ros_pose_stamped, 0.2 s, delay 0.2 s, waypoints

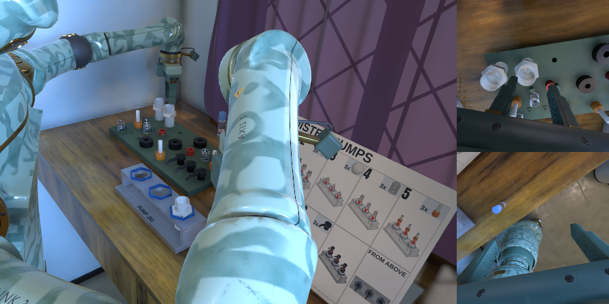R 441 -233 284, 0 0 -100, 0 -100 0, 110. L 519 594 127, -1 -2 -100, 2 -100 2, 46. Base. Camera 275 -570 614, 32 80 -50, 94 -33 8
right_pose: {position: {x: 0.4412, y: -0.2333, z: 0.2835}, orientation: {x: -1.000, y: 0.000, z: 0.000, w: 0.000}}
right_gripper: {position: 0.1100}
left_pose: {position: {x: 0.5188, y: 0.5944, z: 0.1271}, orientation: {x: 1.000, y: 0.008, z: -0.003, w: 0.009}}
left_gripper: {position: 0.0464}
base: {forward: 0.0000, left: 0.0000, turn_left: 0.000}

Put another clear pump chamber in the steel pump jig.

right_pose: {position: {x: 0.4406, y: -0.2330, z: 0.2842}, orientation: {x: -1.000, y: 0.000, z: 0.001, w: 0.000}}
left_pose: {position: {x: 0.5208, y: 0.6051, z: 0.1184}, orientation: {x: 1.000, y: 0.009, z: -0.001, w: 0.002}}
base: {forward: 0.0000, left: 0.0007, turn_left: 0.000}
